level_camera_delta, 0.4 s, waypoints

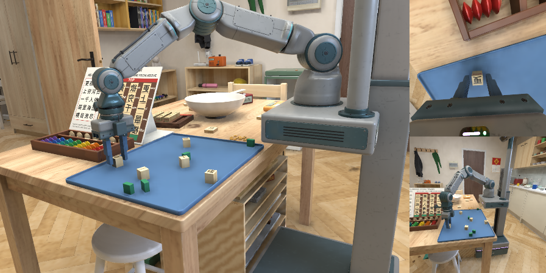R -271 303 852, -1 100 0, 68 1 73, 38. Base. Camera 334, -1 28 96, 100 5 0

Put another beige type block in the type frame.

R500500500500500500478 B500500500
